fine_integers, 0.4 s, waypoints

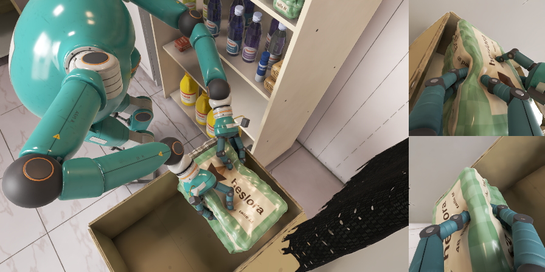R 392 -552 323, 56 -53 -64, -81 -17 -56, 36, tips 0 -20 142, 12 24 146, -12 42 147. L 441 -422 330, 8 -89 -45, -73 -36 58, 22, tips 0 15 143, 12 -21 147, -12 -27 146. Camera 301 -747 1083, 7 50 -86, 99 -12 2
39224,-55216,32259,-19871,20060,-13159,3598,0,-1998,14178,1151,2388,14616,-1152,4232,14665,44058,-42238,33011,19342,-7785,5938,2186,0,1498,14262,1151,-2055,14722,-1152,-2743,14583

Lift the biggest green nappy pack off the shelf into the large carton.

38836,-55347,27121,-18625,20285,-12209,2059,0,113,13251,1151,-116,13613,-1151,556,13774,42068,-43431,30048,20494,-8845,5746,635,0,-780,12992,1152,1151,13320,-1151,-45,13657
